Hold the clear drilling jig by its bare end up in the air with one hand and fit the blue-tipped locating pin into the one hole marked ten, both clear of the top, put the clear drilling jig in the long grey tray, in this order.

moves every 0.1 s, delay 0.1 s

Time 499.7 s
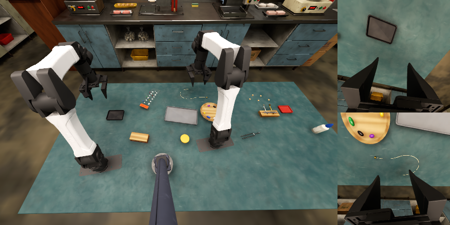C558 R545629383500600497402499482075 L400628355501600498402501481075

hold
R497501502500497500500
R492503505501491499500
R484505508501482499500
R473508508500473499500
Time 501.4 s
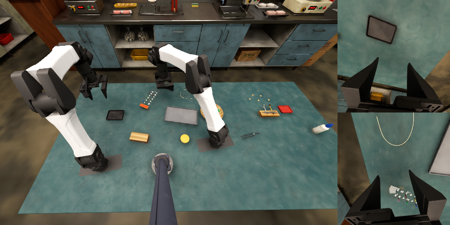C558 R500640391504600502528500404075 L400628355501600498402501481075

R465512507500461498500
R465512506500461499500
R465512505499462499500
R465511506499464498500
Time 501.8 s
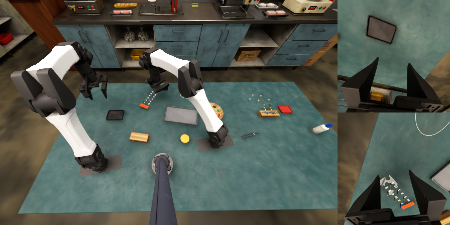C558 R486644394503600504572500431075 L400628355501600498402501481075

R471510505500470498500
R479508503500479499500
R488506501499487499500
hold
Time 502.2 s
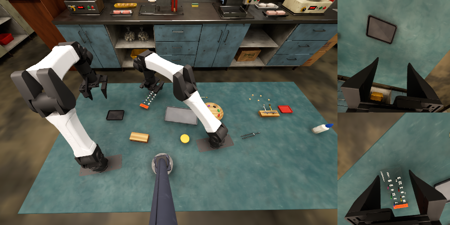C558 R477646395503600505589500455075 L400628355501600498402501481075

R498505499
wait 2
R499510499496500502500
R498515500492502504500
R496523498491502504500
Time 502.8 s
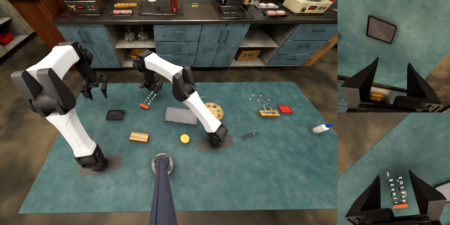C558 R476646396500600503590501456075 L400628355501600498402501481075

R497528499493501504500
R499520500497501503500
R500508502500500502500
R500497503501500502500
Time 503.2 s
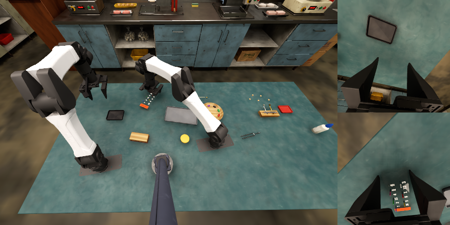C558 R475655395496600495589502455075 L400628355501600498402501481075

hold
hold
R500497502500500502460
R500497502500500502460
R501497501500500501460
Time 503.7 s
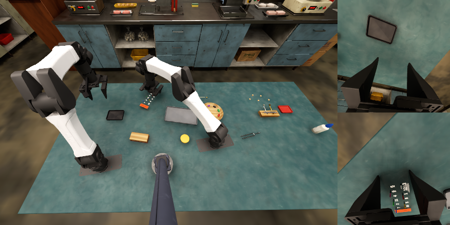C558 R475655395495600496589503455067 L400628355501600498402501481075

R501497501501500501490
R501497501500500501490
R501497501500500501490
R500497501
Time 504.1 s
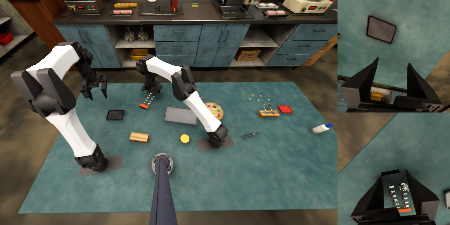C558 R475655395495600496589503455060 L400628355501600498402501481075

hold
hold
hold
hold
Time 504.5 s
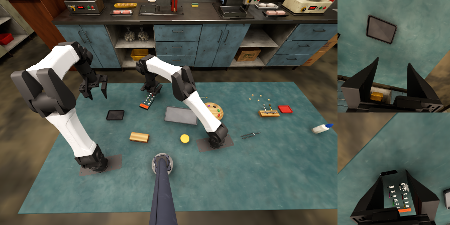C558 R475655395495600496589503455060 L400628355501600498402501481075

R500488503501500501500 L508498501502504499460
R501479504502500502500 L518497503505510498460
R505474501501502502500 L531494505509517496462
R513475495500506500500 L542491506513523494500
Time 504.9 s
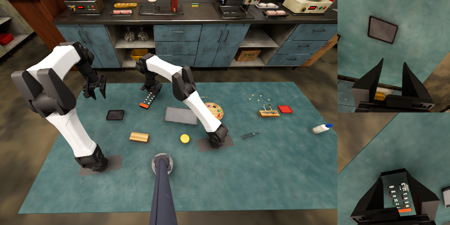C558 R476652396495600496589503455060 L404628356503600502401503489030

R520468492501512501500 L550490507515527493500
R526462489503518503500 L553490507516529493500
R533461486502524505500 L556491508516530493500
R538464483501527505500 L557491507516530493500
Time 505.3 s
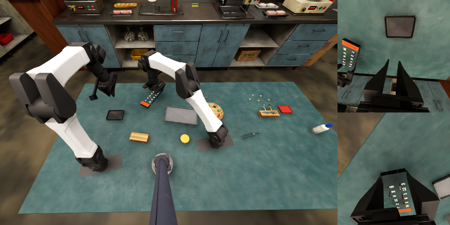C558 R483647392496600495582500443060 L421625359513598516403510522024

R539470482500528504500 L557490507515530492500
R536475482500525503500 L556489508515530492500
R528479485500520503500 L557488509516531492500
R518482490501513503500 L556489508516530493500
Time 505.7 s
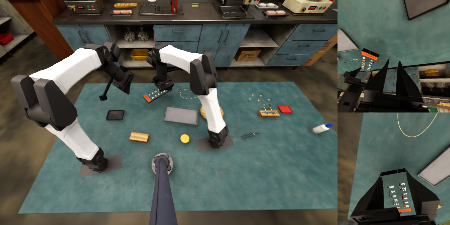C558 R498637385493600497556502417060 L443622363532591526421510560024

R508486495502507503500 L553492509514527494500
L548495511511522495500
L541501513507515496500
L534506513504509497500
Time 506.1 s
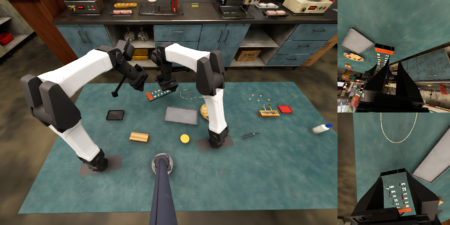C558 R504635382493600497547501412060 L463619367549583528448502585024

L524507510
L516505508
L510503506
L506501504501501500500
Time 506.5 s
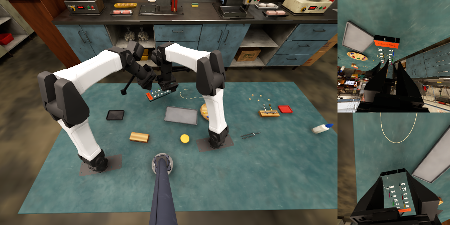C558 R504635382493600497547501412060 L473622370552581527454500589024

hold
hold
hold
L502509502499497500500
L503516502497495501500
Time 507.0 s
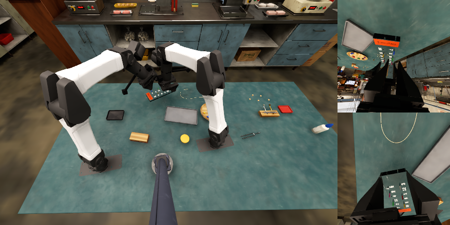C558 R504635382493600497547501412060 L473621371553581527455500589024

L503521500496494501500
L502521499497495501500
L501519499
L501515500
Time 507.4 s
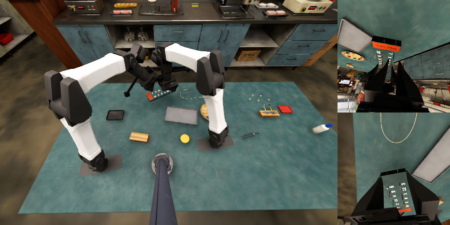C558 R504635382493600497547501412060 L474626371551581528449502586024

L501510500
hold
hold
hold
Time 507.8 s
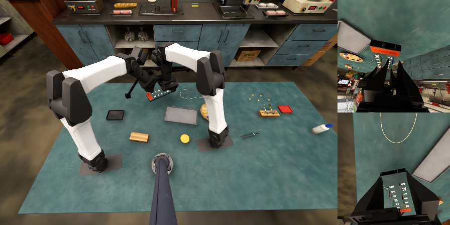C558 R504635382493600497547501412060 L474628371551581528448502585024

hold
L501507499499500501476
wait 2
L500506500499499501500
R499491500
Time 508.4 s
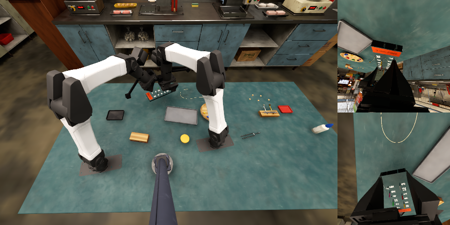C558 R504635383493600498546501411060 L474629371551581528448503586002

R499491500501501503500
hold
hold
L500502500500501502500
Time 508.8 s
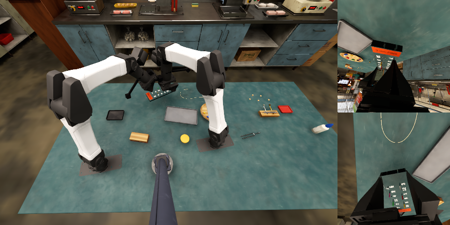C558 R504635383493600498546501411060 L474629371551581528448503585002

L500498501501502502500
L500496500499499501500
L500495499497496500500
R499491501 L501494500498498501500
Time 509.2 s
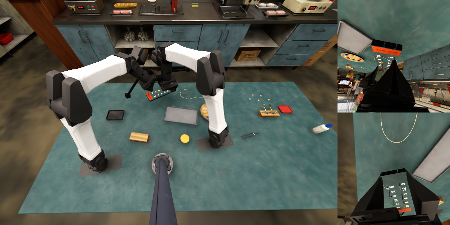C558 R504635383493600497546501411060 L474628371550582528449502586002

L500494500501502502500
L499495501
L500496500500501501500
L501495500
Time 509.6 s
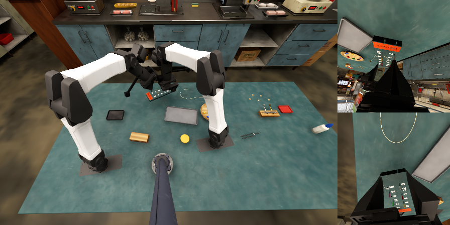C558 R504635382493600497546501411060 L474625371550582528448502586002

L501498501500500500500
hold
hold
L505497492500500500500
L508494485500499499500
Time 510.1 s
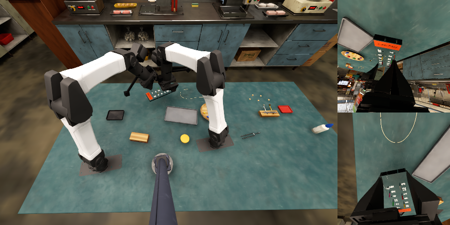C558 R504635382493600497546501411060 L474624371550582528448502586002

L510494481
L511495483
L508496489
L504497494
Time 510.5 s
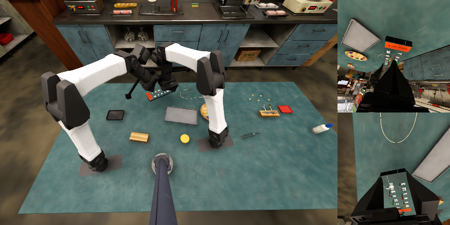C558 R504635382493600497546501411060 L478624365550582527448503585002

hold
hold
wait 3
L502502501500498500500
L503507503498497500500
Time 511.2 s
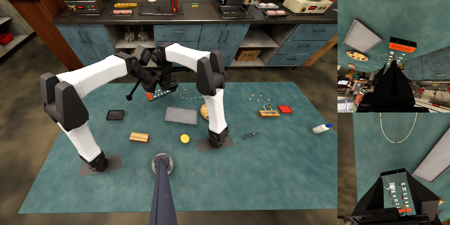C558 R504635382493600497546501411060 L478624364550582527448503585002

L502510503497498500500
L502510502
L503507501498499500500
L502506502
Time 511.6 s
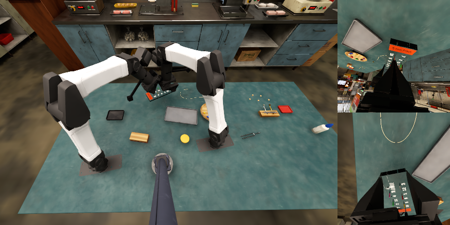C558 R504635382493600497546501411060 L479626364549583527446505584002

L502506502
L503505503
hold
hold
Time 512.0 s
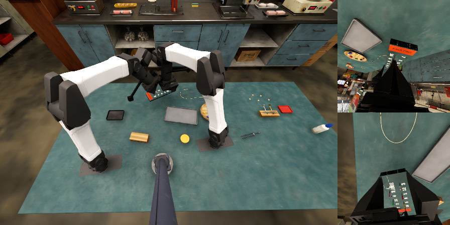C558 R504635383493600497546501411060 L479626365549583527445506584002

L501505502
hold
hold
L503505501
hold
hold
L502505503
hold
L503506502
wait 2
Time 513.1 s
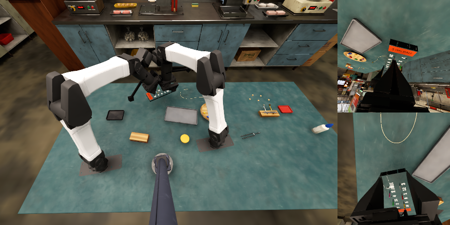C558 R504635383493600497546501411060 L479627365549583526445506583002

hold
L501502501502499499500
L501500500504499499500
L500502499504499499500
L500502499503500500500
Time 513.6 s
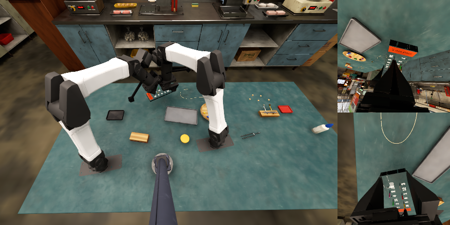C558 R504635383493600498546501411060 L479627365550582529445504583002

L500502499503500500500
L500502499
L500503499
hold
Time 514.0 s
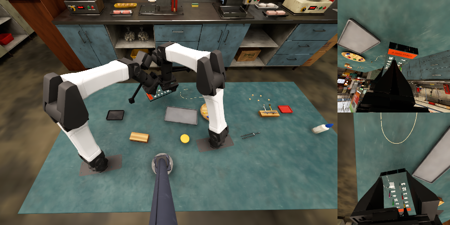C558 R504635383493600498546501411060 L479629365550581531445503583002

hold
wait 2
L499500498500500500523
hold
L500500498
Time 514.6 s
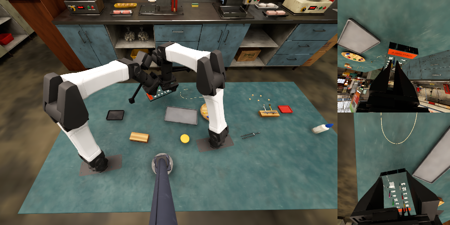C558 R504635383493600498546501411060 L479629365550581531445503583023

hold
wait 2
L497492500501499500500
L494483501502499500500
L489475497502500499500
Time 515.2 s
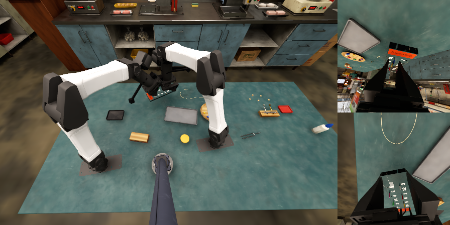C558 R504635383493600498546501411060 L478628365549581531444503583025

R497491499 L482469493
R500492496501502504500 L471470487501500499500
R505494492501505504500 L465475481500500499500
R512496484501508504500 L469483481
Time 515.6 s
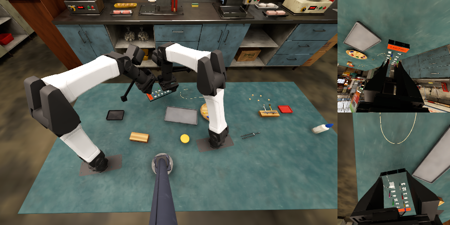C558 R505635382493600498545501411060 L470619362550581531444503583025

R518497477501512504500 L478489484
R522499472501514503500 L488495491
R523502469502515503500 L494498494
R524504470502515503500
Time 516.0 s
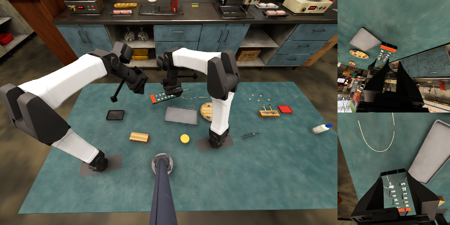C558 R514637371492600499528501404060 L463616357550581531444503583025

R525504471502515502500
R524504472502515502500 L498498497500500500500
R525505471502515503500
R525506471502516503500
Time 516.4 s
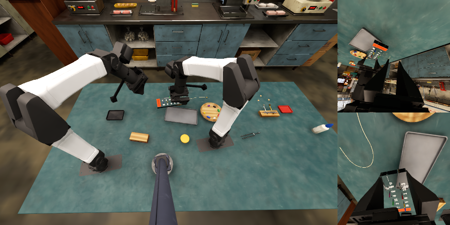C558 R523640360492600500511501401060 L463616357550581531444503583025

R524506471502515503500
R522507472502514502500
R520507474502513502500
R515506481502511502500
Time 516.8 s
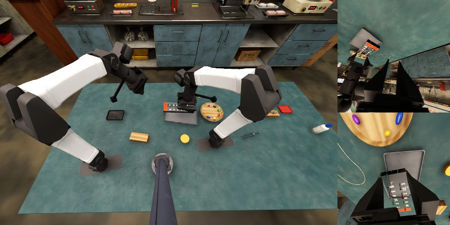C558 R535644346491600502490501401060 L463616357550581531444503583025

R509504489502507503500
R503501497
R500499501503502502500
hold
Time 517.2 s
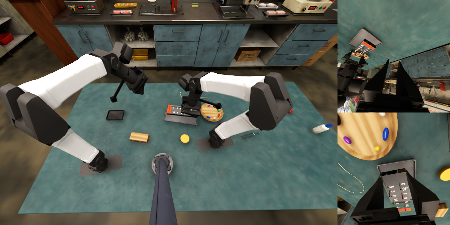C558 R538646342491600503484501401060 L463616357550581531444503583025

hold
hold
R497505500500501500500
R497511497498501499500
R498515496498501498500
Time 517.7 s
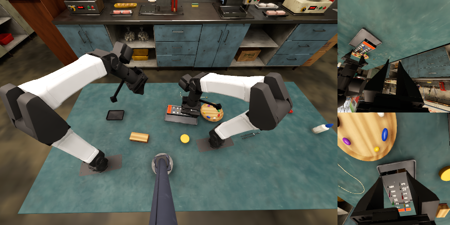C558 R538647341492600502483501401060 L463616357550581531444503583025

R498516497499501499500
R497515499500501499500
R497513500
R498511500501501499500
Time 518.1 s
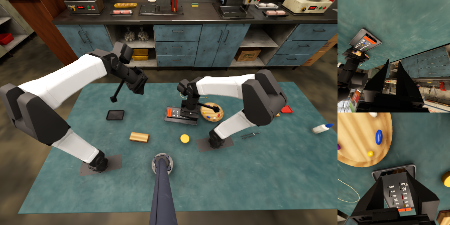C558 R538653340495600500482499402060 L463616357550581531444503583025

R501510499500501499500
hold
hold
R504507497499500497514
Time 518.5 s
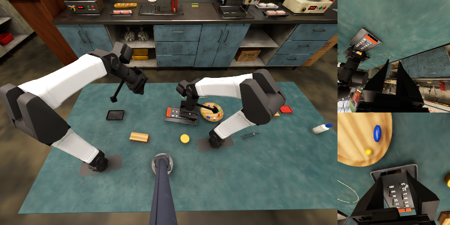C558 R537654340494600501482500402060 L463616357550581531444503583025

hold
hold
hold
hold
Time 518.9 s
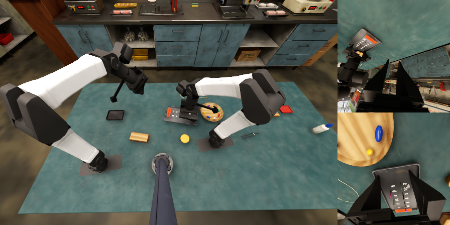C558 R537654341495600502482501402074 L463616357550581531444503583025

hold
R501496499499501500500
R500484503500502502500
R501471503
R502462504502500503500
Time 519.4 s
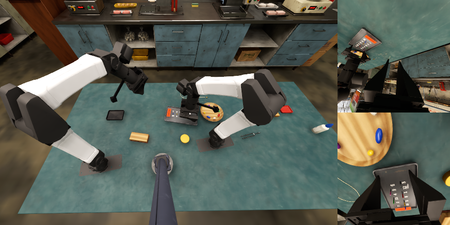C558 R538649341495600500481499402074 L463616357550581531444503583025

R508457501
R514456499
R515463497
R512473498
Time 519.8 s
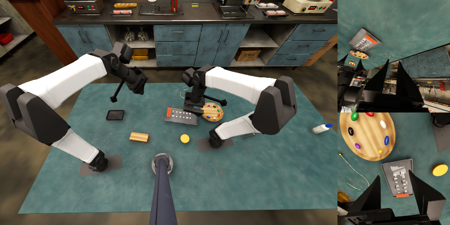C558 R543634341493600502481501402074 L463616357550581531444503583025

R507485498
hold
hold
hold
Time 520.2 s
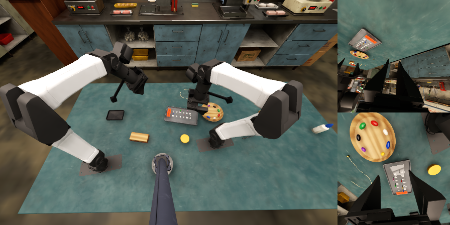C558 R545631340494600501481500402074 L463616357550581531444503583025

hold
hold
hold
hold
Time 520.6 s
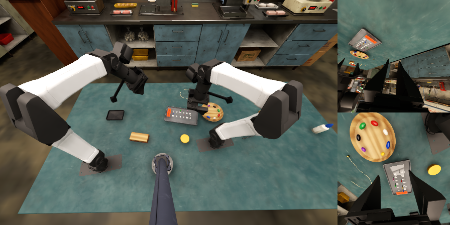C558 R545631340494600501481500402074 L463616357550581531444503583025

hold
R499497501
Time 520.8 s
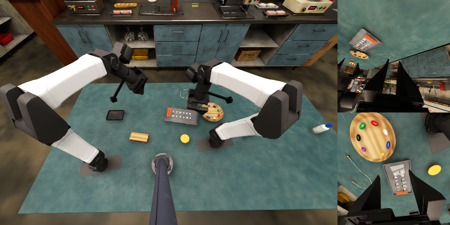C558 R545631340494600501481500402074 L463616357550581531444503583025

done
